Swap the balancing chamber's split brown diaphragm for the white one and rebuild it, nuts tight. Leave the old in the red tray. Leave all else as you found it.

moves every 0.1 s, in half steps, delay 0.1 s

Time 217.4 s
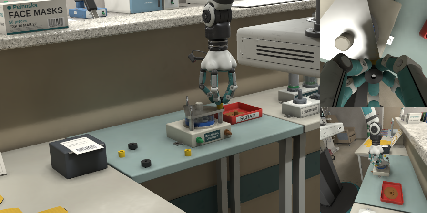C515 R540600641500600500599500484022t500481646i518494647m512515646r489515646l482494647e565448598

R503498499500604500500m491491494l513507492
R503498499500586500500
R503498499500546500500
hold
hold
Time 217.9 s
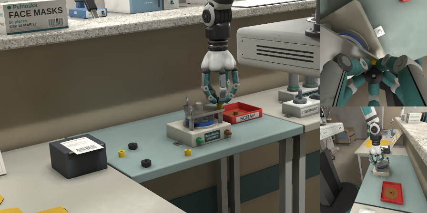C515 R540600641500600500567500425022t500481646i518494647m512515647r489515646l482495647e565448598

Rt500506497i490504495m493493495r504492495l511505494
R503498499500496500500t500502499i496501498m497497498r502497498l504502498
R503498499500486500500t500499500i500499500m500501500r500501500l499500500
R503498499500472500500i501500500
R503498499500440500500t500499500i501500500m501500500r500501500
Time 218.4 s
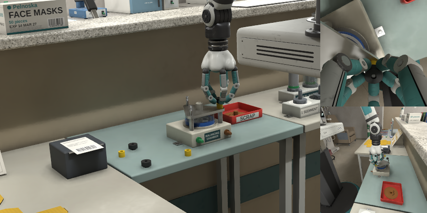C515 R540600641500600500571500430025t500480646i519494647m512516647r488516647l480494647e565448598

R503500499500412500500t500499500i501499500m501500500r500501500l499500500
R503500499500398500500t500497500i502498500m502502500r499502500l498500500
R500498500500394500500t500496499i503498499r498503499l497499499
R500498500500394500500i502499499
R502498501499396502500t500499500i502499500m501502500r498502500l498499500
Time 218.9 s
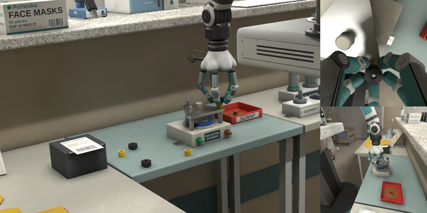C515 R540600641500600500600499506030t500476646i522493646m514518647r487519646l478493647e565448598

R503498499499396502500
R503498499500394500500
R503498499500394500500m500501500
R503498499500394500500
R502498501500394500500
